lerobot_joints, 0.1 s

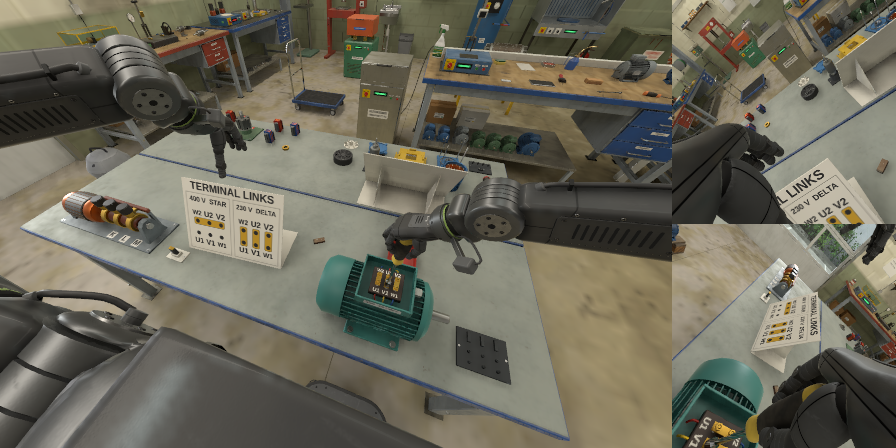R joints 111 37 -118 120 95 -32 -1, 421 -18 398, 5 -2 -100, 18 98 -1, 23, tips 14 22 104, 17 55 105, 3 60 105, -11 50 102, -23 53 91. L joints 8 109 4 125 83 -64 53, 443 370 527, 0 0 -100, -98 -21 0, 81, tips 13 10 103, 18 -89 104, 3 -90 105, -11 -90 102, -24 -88 86. Torso joints 937. Base. Camera 127 27 803, 61 21 -77, 33 -94 0
{"right_j1.pos": 111.0, "right_j2.pos": 37.1, "right_j3.pos": -118.1, "right_j4.pos": 120.4, "right_j5.pos": 94.8, "right_j6.pos": -32.1, "right_j7.pos": -1.3, "right_grip.pos": 28, "right_thumb_x.pos": 13.5, "right_thumb_y.pos": 21.7, "right_thumb_z.pos": 104.2, "right_index_x.pos": 17.4, "right_index_y.pos": 54.7, "right_index_z.pos": 105.2, "right_middle_x.pos": 2.8, "right_middle_y.pos": 59.6, "right_middle_z.pos": 105.1, "right_ring_x.pos": -10.5, "right_ring_y.pos": 50.4, "right_ring_z.pos": 101.8, "right_little_x.pos": -23.3, "right_little_y.pos": 53.1, "right_little_z.pos": 91.4, "left_j1.pos": 7.7, "left_j2.pos": 109.1, "left_j3.pos": 3.5, "left_j4.pos": 124.6, "left_j5.pos": 83.4, "left_j6.pos": -63.8, "left_j7.pos": 52.8, "left_grip.pos": 100, "left_thumb_x.pos": 12.6, "left_thumb_y.pos": 10.4, "left_thumb_z.pos": 103.3, "left_index_x.pos": 17.7, "left_index_y.pos": -89.0, "left_index_z.pos": 104.3, "left_middle_x.pos": 3.4, "left_middle_y.pos": -89.5, "left_middle_z.pos": 105.2, "left_ring_x.pos": -10.5, "left_ring_y.pos": -90.1, "left_ring_z.pos": 102.1, "left_little_x.pos": -23.7, "left_little_y.pos": -87.9, "left_little_z.pos": 85.7, "t1.pos": 937.0, "forward.pos": 0.0, "left.pos": 0.0, "turn_left.pos": 0.0}

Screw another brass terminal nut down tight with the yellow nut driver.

{"right_j1.pos": 111.9, "right_j2.pos": 37.4, "right_j3.pos": -116.9, "right_j4.pos": 120.4, "right_j5.pos": 96.9, "right_j6.pos": -33.4, "right_j7.pos": -2.2, "right_grip.pos": 10, "right_thumb_x.pos": 14.5, "right_thumb_y.pos": 48.2, "right_thumb_z.pos": 94.7, "right_index_x.pos": 17.1, "right_index_y.pos": 40.2, "right_index_z.pos": 100.2, "right_middle_x.pos": 3.6, "right_middle_y.pos": 49.6, "right_middle_z.pos": 102.1, "right_ring_x.pos": -10.2, "right_ring_y.pos": 49.0, "right_ring_z.pos": 101.2, "right_little_x.pos": -23.3, "right_little_y.pos": 52.5, "right_little_z.pos": 91.4, "left_j1.pos": 7.8, "left_j2.pos": 109.1, "left_j3.pos": 3.5, "left_j4.pos": 124.6, "left_j5.pos": 83.4, "left_j6.pos": -63.8, "left_j7.pos": 52.8, "left_grip.pos": 100, "left_thumb_x.pos": 12.6, "left_thumb_y.pos": 10.4, "left_thumb_z.pos": 103.3, "left_index_x.pos": 17.7, "left_index_y.pos": -89.0, "left_index_z.pos": 104.3, "left_middle_x.pos": 3.4, "left_middle_y.pos": -89.5, "left_middle_z.pos": 105.2, "left_ring_x.pos": -10.6, "left_ring_y.pos": -90.1, "left_ring_z.pos": 102.1, "left_little_x.pos": -23.7, "left_little_y.pos": -87.9, "left_little_z.pos": 85.7, "t1.pos": 937.0, "forward.pos": -0.1, "left.pos": 0.0, "turn_left.pos": 0.0}
